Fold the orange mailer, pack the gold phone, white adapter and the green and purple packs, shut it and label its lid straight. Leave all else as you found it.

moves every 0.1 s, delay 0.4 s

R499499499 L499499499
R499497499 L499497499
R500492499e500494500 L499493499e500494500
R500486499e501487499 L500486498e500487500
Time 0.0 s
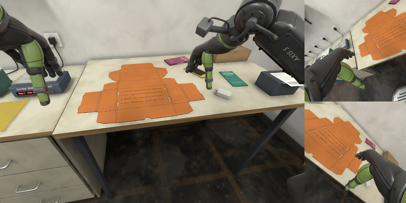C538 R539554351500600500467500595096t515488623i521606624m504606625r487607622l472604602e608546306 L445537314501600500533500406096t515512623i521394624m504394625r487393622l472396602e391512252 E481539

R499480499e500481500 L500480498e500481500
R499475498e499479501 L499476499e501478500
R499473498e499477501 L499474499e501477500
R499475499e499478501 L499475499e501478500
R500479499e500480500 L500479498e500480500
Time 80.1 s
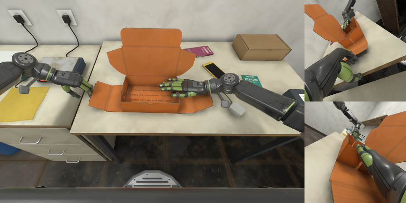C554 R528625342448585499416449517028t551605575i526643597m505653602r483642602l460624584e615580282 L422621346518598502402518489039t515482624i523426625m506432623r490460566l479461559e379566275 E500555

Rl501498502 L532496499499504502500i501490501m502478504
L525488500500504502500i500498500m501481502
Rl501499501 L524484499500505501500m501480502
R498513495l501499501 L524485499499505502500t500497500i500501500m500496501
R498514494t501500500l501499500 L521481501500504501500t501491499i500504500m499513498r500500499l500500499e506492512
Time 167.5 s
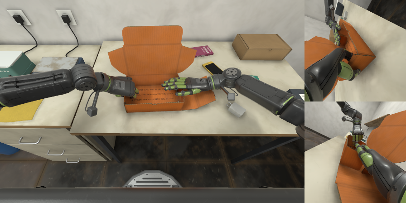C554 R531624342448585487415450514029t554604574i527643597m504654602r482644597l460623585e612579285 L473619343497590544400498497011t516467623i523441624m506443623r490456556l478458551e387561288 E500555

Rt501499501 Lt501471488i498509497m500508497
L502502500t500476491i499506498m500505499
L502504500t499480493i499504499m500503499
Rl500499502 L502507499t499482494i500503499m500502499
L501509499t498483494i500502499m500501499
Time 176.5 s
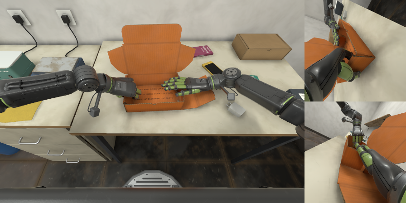C554 R531624342448585486415450514030t558604574i527643597m504654602r482644597l458623582e611579285 L473620344497590543400498496026t514474624i523434624m506433624r489457566l479461557e387562289 E500555

Rt498500502l502500501 Lt499496499i500498500
Rl502500502 Lt499496499m500498500r500502499
Lt499495499l500500501
Rt499500501l501499503 Lt499492498i500502500m500501500
Rt500499501 Lt499487497i500504499m500503499r500501498l500499500
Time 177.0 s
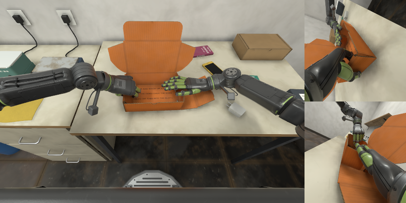C554 R531624342448584486415450514029t556604574i527643597m504654602r482644597l459624580e611579285 L473618344497590543400498496029t516476625i523433625m506432624r489455564l479460554e387561288 E500555

Rl500499503 L499500499t501476493i499510498m500509498
Rt499499501 L498501499t502464487i498515496m499513495r500500498l500499498
Rt498500501 L498501499t503462485i498514496m499512495r500500497
Rt498500501l500497504 L499500499m500508497r500500498l500499498
Rl500496505 L500499499t502471489i500503499m500501500r500500497l500499498
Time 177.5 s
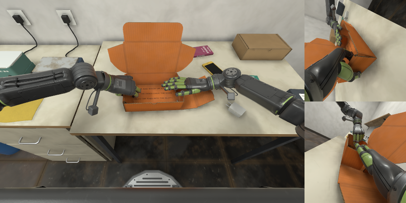C554 R531624342448584486415450514029t556604574i527643597m504654602r482644597l460625582e611579285 L473618344497590544400499496028t515476624i523433625m506434624r489456564l478460554e387561288 E500555

Rt498500501l500496505 Lt501478492i501498501m500497502
Lt501478492i501497501m500496502
Rt499501500 Lt503467486i500504499m500503499
Lt503465484i499507497m500506497
Lt503462483i499511497m500509497
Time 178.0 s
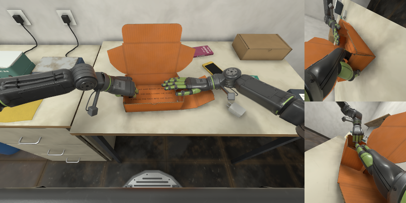C554 R531624342448584487415450514029t554604575i527643597m504654602r482644597l461624584e612579284 L472619344495590544400497496010t515470624i522444622m506445620r489452564l478458552e387561288 E500555

Rt501500500 Li499508498m500506498
Li499506499
Rt499500500l499498502 Lt504462482i499504499
Li499504498
Rt500500501
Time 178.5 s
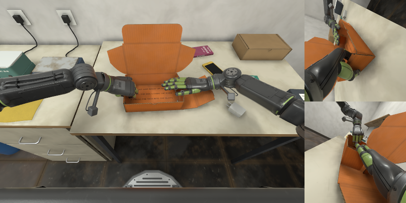C554 R531624342448585487415450513029t555604575i527643597m504654602r482644597l461623586e612579284 L472619344495590543400497496007t515469624i523447622m506447620r489451564l478458551e387561288 E500555

Lt503463482
hold
Rt501499500
Rl499499501 Lt503466485i500502499m500502499
Rt500500501 L502499499t501472489i500499500m500499501
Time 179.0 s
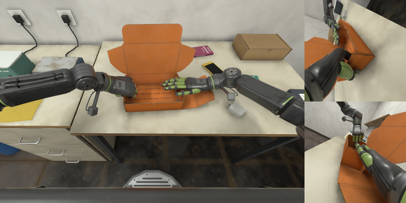C554 R531624342448585487415450513029t556604574i527643597m504654602r482644597l460622586e612579284 L472619344495590543400496496006t515468624i522447622m506448620r489451564l478458551e387561288 E500555

L502502499t500476491i501497501m500497501
L501504499t500479492i501496501m500497501
L501504499t500481494m500497501
L501505499t499483495
Rl500499501 L501507499t499483495
L500507499t499484495i500499500
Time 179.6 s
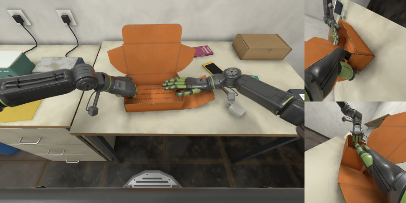C554 R531624342448584487415450514029t556604575i527643597m504654602r482644597l460623585e612579284 L472620344495590543400497496009t515469624i523444623m506445621r489452564l478458551e387562288 E500555

L500507499i500499501m500499501
hold
Rl500499502 Lt499484496
Rt500500499
Rt500500499l500499502 Lt499485496
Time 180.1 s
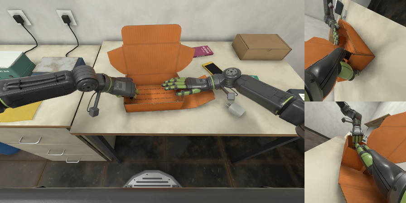C554 R531624342448584487415450514029t556604575i527643597m504654602r482644597l460623585e612579285 L473620344496590544400498496013t514470624i524442624m506443622r489452562l478458551e387562288 E500555

Rt500500499l500500501 L499508498
Rt499500501l500499502 L499509498
Rt500500501l500497503 L499510499t500484496
Rl499498503 L499510499
Rl499499501 L499510499t503484496i499502499
